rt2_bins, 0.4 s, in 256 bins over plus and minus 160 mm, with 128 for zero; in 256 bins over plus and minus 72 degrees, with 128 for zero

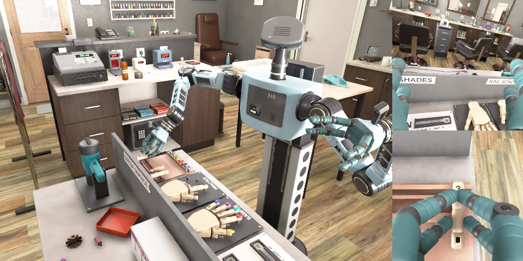R 507 -334 51, 71 -8 -70, -12 -99 0, 0, tips 19 -6 130, 19 5 130, -19 14 131, -19 -13 131. L 423 430 394, 92 -40 -7, -37 -90 24, 112, tips 19 66 131, 19 -66 131, -19 -66 131, -19 66 131. Base. Camera 1051 706 704, -57 -71 -42, -78 62 1

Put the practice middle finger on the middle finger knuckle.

0 125 145 158 128 128 128 255 128 126 129 128 131 130 128 131 130 128 125 129 128 128 128 128 128 128 0 128 128 128 128 128 128 128 128 128 128 128 128 128 128 128
